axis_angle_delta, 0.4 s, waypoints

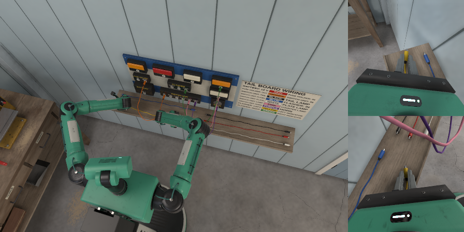R 661 -127 16, 35 -62 -71, -87 -49 0, 11. L 689 386 44, 33 63 -70, 88 -47 0, 11. Base. Camera -94 -419 1713, 41 19 -89, 28 -96 -8

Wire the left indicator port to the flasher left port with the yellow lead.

right position: -6.6 2.7 10.2; rotation: 0.06 0.30 0.95 12.4; gripper: 0.0
left position: -7.3 -2.3 8.2; rotation: 0.01 0.02 -1.00 12.5; gripper: 0.1
